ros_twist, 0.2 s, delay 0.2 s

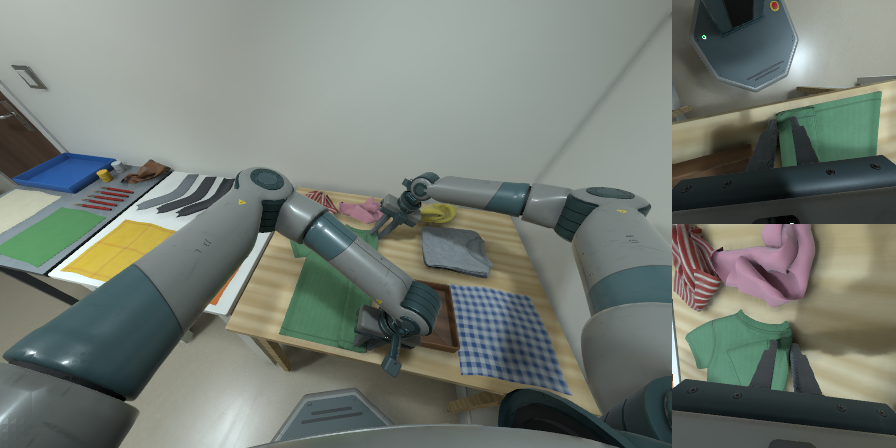R 659 -223 29, 13 40 -91, -29 -86 -42, 24. L 299 -102 30, 8 25 -97, 30 92 26, 24. Base. Camera 136 -12 661, 68 -8 -73, -11 -99 0

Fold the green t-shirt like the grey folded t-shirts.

right_twist: {linear: {x: 0.000, y: 0.026, z: 0.094}, angular: {x: -0.08, y: 0.01, z: -0.01}}
right_gripper: {position: 0.024}
left_twist: {linear: {x: 0.011, y: 0.024, z: 0.089}, angular: {x: -0.09, y: 0.02, z: 0.00}}
left_gripper: {position: 0.024}
cmd_vel: {linear: {x: 0.000, y: 0.000}, angular: {z: 0.00}}
